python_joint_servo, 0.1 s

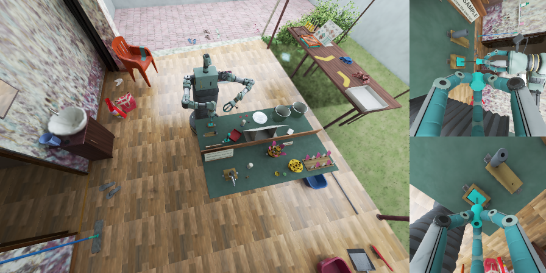R joints 93 16 -92 98 -123 105 -52, 483 -11 176, 4 2 -100, 18 -98 -1, 14, tips 0 -16 146, 12 7 146, -14 7 146. L joints 42 74 -50 131 -88 34 -16, 426 171 225, 39 -82 -42, 48 -21 85, 24, tips 0 19 145, 17 -10 146, -19 -11 145. Torso joints 377. Base. Camera 1392 -296 1570, -44 10 -89, 19 98 2
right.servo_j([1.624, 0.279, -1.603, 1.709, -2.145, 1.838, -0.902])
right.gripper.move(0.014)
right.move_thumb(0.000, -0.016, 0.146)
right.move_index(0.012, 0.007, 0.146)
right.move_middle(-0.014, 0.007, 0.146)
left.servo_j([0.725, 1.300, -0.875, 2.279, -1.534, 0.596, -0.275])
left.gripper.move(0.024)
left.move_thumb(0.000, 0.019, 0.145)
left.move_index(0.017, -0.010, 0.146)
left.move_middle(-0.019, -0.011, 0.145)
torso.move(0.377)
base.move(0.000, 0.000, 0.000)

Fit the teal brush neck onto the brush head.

right.servo_j([1.557, 0.345, -1.637, 1.901, -2.341, 1.698, -0.791])
right.gripper.move(0.000)
right.move_thumb(0.000, -0.008, 0.143)
right.move_index(0.003, 0.001, 0.141)
right.move_middle(-0.004, 0.000, 0.140)
left.servo_j([0.725, 1.300, -0.875, 2.280, -1.535, 0.595, -0.274])
left.gripper.move(0.021)
left.move_thumb(-0.002, -0.012, 0.126)
left.move_index(-0.018, 0.012, 0.115)
left.move_middle(0.018, 0.011, 0.115)
